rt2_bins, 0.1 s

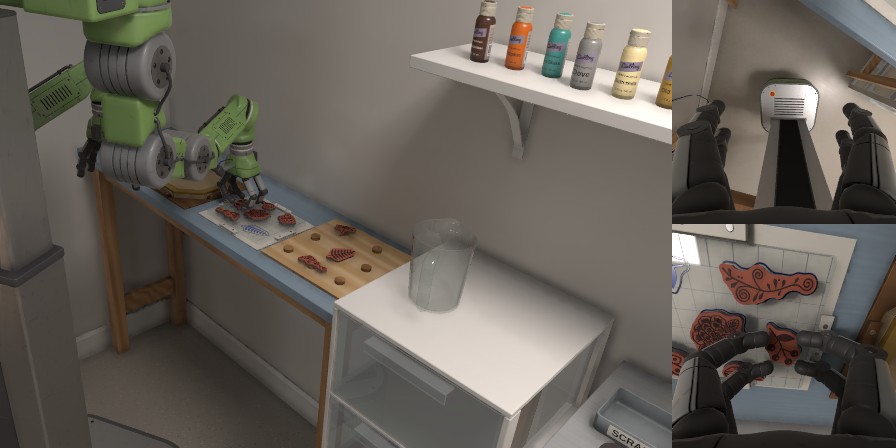R 556 -166 17, 2 -1 -100, 29 96 -1, 26, tips 19 -21 130, 18 20 130, -18 19 131, -18 -20 131. L 315 46 149, 0 0 -100, 0 -100 0, 126, tips 18 74 147, 18 -74 147, -18 -74 147, -18 74 147. Base. Camera -806 -842 784, 84 26 -47, 33 -94 7

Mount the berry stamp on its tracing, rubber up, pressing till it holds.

0 128 128 130 129 130 128 193 128 128 128 128 130 128 128 129 128 128 127 128 128 128 128 128 128 128 0 128 128 128 128 128 128 128 128 128 128 128 128 128 128 128
